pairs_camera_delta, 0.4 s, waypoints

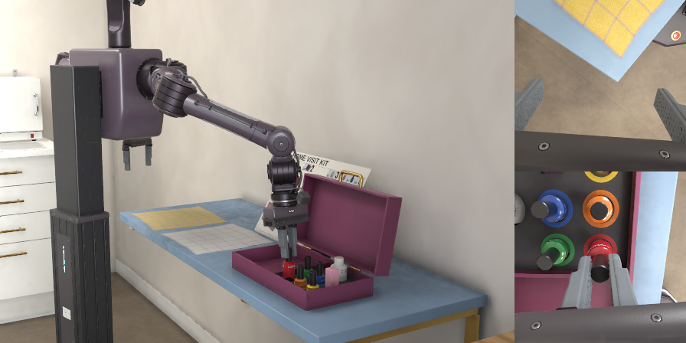R 80 205 1727, 8 99 6, -81 10 -57, 16. L -444 -25 2539, 0 98 18, -50 15 -86, 110. Base. Camera 607, 0 -98 -18

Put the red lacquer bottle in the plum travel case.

R: position x=+0 y=+0 z=+2 rotation rx=+0.0 ry=+0.0 rz=+0.0 grip=-16 | L: position x=+1 y=+0 z=+0 | base forward=+0 left=+0 turn_left=+0.0
